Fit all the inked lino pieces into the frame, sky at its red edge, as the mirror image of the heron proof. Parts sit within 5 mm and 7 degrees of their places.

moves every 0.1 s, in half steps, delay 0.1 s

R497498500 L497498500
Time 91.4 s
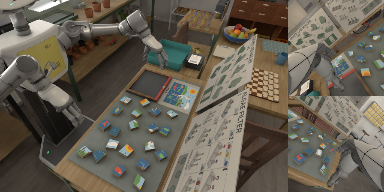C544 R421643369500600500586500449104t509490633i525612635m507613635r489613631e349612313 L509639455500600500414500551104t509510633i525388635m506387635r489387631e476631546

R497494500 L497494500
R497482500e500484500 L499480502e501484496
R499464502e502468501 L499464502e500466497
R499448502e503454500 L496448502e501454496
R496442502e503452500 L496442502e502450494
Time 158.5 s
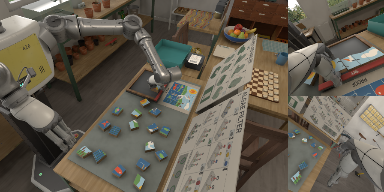C544 R428621331500600500589500454104t509490633i525612635m507613635r489613631e359590271 L517693466510596525590502457027t515480622i517420624m507452568r489453560e479607494

L500508500t501488498
L500508500t501488498
L500510500t501488498
L498510499t501488498
L498508499t501488498
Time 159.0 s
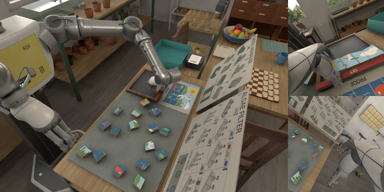C544 R428621331500600500589500454104t509490633i525612635m507613635r489613631e359590271 L518696467510596525590502457027t515480622i517420624m507452568r489453560e479609493

Lt501488498
Lt501488498
L497498500t501488498
Lt501488498
Lt501492498i501507498
Lt500498500i500502500
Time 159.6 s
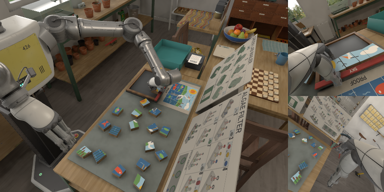C544 R428621331500600500589500454104t509490633i525612635m507613635r489613631e359590271 L518697466510596524590501457027t515480622i517420624m507452568r489453560e479610492

Lt500501500i500499500
hold
Lt500501500
Lt500501501i500499500
Lt499503503i499497502
hold
Lt499504503
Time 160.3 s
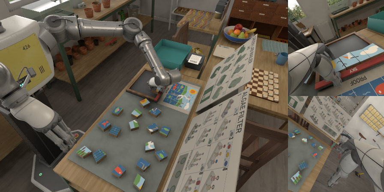C544 R428621331500600500589500454104t509490633i525612635m507613635r489613631e359590271 L518697466510596524590501457031t514481623i516416625m507452568r489453560e479609492

Lt499505503i501500500
L500496500t499506503
L500478500t499507502
L498462499t499506501
L495460496500496500500t500500499i499499501m500501504r500501503
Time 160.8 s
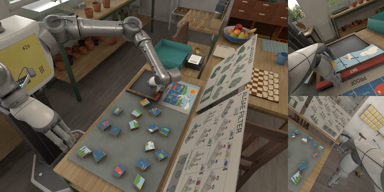C544 R428621331500600500589500454104t509490633i525612635m507613635r489613631e359590271 L518694466510596524590501457037t513487627i517416625m507452568r489453560e479607494

L491472492500490500500t501497498m500502507r500503507
L487486484500482500500m500502508r500503507
L485494474502474501500m500500507r500502507
L482498469500468500500m500499506e507504477
L479500466500466500500r500500503
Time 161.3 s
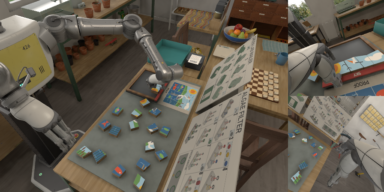C544 R428621331500600500589500454104t509490633i525612635m507613635r489613631e359590271 L515689462506596526596502471034t514484625i516415626m507454577r489456569e480606492

L477498465501464498500t500499500
L477498465500464500500r500500501
L477498465500464500500
L477500465498464499500
L479502466498464499500
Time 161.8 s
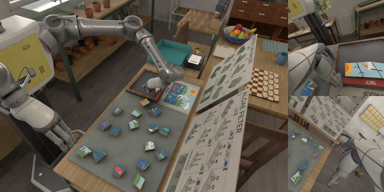C544 R428621331500600500589500454104t509490633i525612635m507613635r489613631e359590271 L510690453499596528600501502033t514484625i516415626m507453580r489456571e480607491

L479506466500464500500
L479510466500464500500e502506491
L477514465500464500500
L477510465498464499500
L479508466498466499500
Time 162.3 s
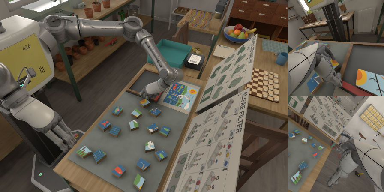C544 R428621331500600500589500454104t509490633i525612635m507613635r489613631e359590271 L505692445491596527595500531033t514483625i516415626m507453580r489456571e480608491

L484502473498470499500
L486500480500478500500
L490498487500484500500
L494498492
L495498496498496499500
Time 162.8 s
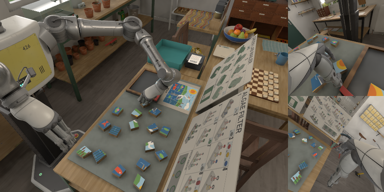C544 R428621331500600500589500454104t509490633i525612635m507613635r489613631e359590271 L501693438485596524585500553033t514483625i516415626m507453580r489456571e479608493

hold
hold
L493504505
L488512508499498502500
L485518511
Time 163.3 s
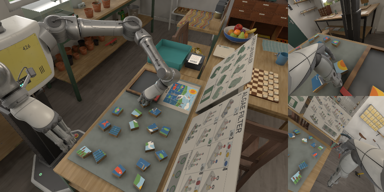C544 R428621331500600500589500454104t509490633i525612635m507613635r489613631e359590271 L500694438485596523584500554033t514483625i516415626m507453580r489456571e479609495

L487520510497498500500
L489520507498498499500
L495520503e502508491
L497512500
hold
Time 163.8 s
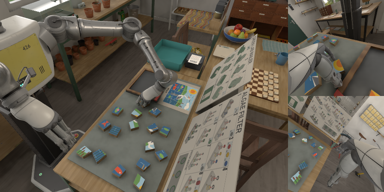C544 R428621331500600500589500454104t509490633i525612635m507613635r489613631e359591271 L498699439485596522583500556033t514483625i516415626m507453580r489456571e478611496

hold
hold
Lt500499499i500502498
Lt501496497i501505497
Lt501492497i501508497
Lt502490498i502510499
